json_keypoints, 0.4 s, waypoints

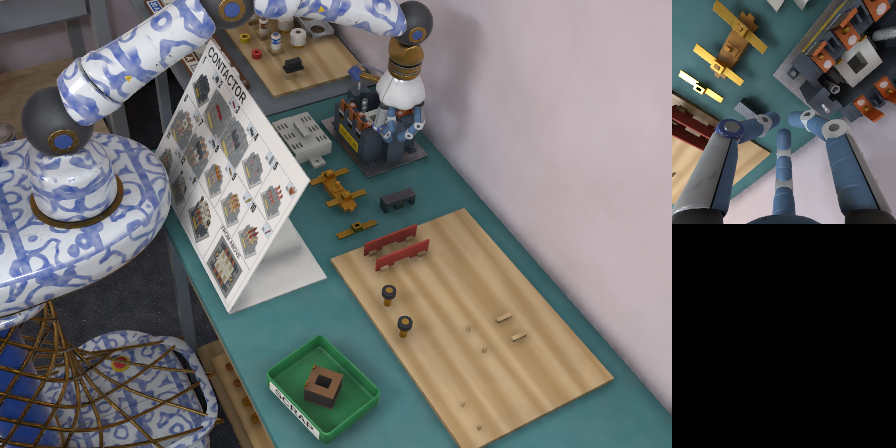R 652 -96 974, -1 4 -100, 97 23 0, 13, tips 0 -14 147, 13 7 147, -13 7 146. Base. Camera -57 -1099 2006, 35 59 -73, 88 -47 4
{"arm": {"points": [652.8, -100.7, 1094.3, 636.0, -100.1, 974.4, 668.0, -92.7, 974.5], "thumb": [0.0, -14.3, 146.7], "index": [12.7, 7.0, 146.8], "middle": [-12.6, 7.3, 146.4]}, "base": [0.0, 0.0, 0.000]}

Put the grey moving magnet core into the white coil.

{"arm": {"points": [639.3, -130.2, 1062.9, 629.3, -146.4, 943.3, 648.6, -120.0, 942.6], "thumb": [0.0, -14.8, 146.3], "index": [12.4, 6.9, 146.6], "middle": [-12.5, 7.2, 147.1]}, "base": [0.0, -0.1, 0.000]}
